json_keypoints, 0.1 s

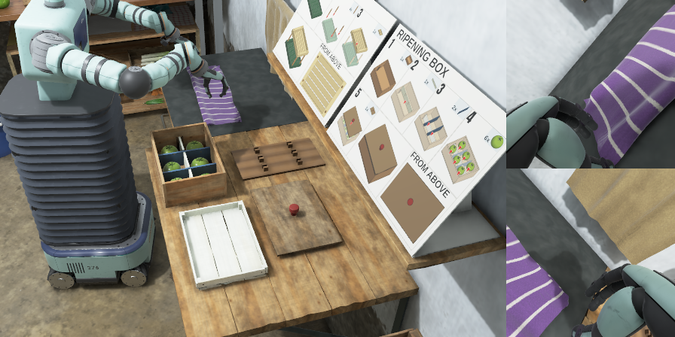R 557 -84 133, 0 0 -100, 97 24 0, 31, tips 9 20 104, 17 69 105, 4 58 105. L 433 331 50, 0 0 -100, -98 -19 0, 38, tips 11 -14 105, 19 -65 105, 3 -65 105. Base. Camera 622 -1765 1149, 3 78 -63, 100 -4 0
{"right": {"points": [556.8, -83.6, 253.2, 532.3, -89.8, 133.1, 582.2, -77.6, 133.2], "thumb": [8.6, 19.6, 104.2], "index": [17.4, 69.5, 105.1], "middle": [3.6, 57.9, 105.2]}, "left": {"points": [433.0, 330.7, 170.0, 404.4, 325.7, 50.0, 461.0, 336.8, 49.9], "thumb": [11.2, -14.5, 105.2], "index": [18.8, -64.5, 104.6], "middle": [2.6, -65.0, 105.4]}, "base": [0.0, 0.0, 0.000]}

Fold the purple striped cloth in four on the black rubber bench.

{"right": {"points": [556.8, -83.6, 253.1, 532.6, -89.8, 133.0, 581.9, -77.6, 133.2], "thumb": [8.5, 19.7, 104.2], "middle": [3.7, 58.0, 105.9]}, "left": {"points": [433.2, 331.0, 169.8, 404.3, 325.9, 49.9, 461.5, 337.1, 49.8], "thumb": [12.4, -13.9, 105.0], "index": [18.1, -64.7, 105.0], "middle": [3.7, -65.1, 105.4]}}
